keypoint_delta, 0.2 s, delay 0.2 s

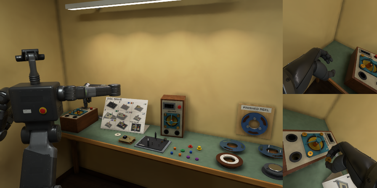R -519 624 1896, 0 100 1, -30 -1 95, 14, tips 15 33 123, 23 61 125, 6 63 125, -10 43 56, -22 42 51. L -886 614 1843, 64 71 30, 42 0 -91, 29, tips 15 -25 124, 24 -68 125, 6 -69 126, -10 -40 66, -21 -39 60. Base. Camera 836, -1 26 96, 100 2 0

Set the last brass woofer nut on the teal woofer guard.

R473529574497500515503500487t500510497i499495498m500494498r500500500l501499500 L499501502503499495499499503t500501500m500500500r500500499l500500500 B500500500
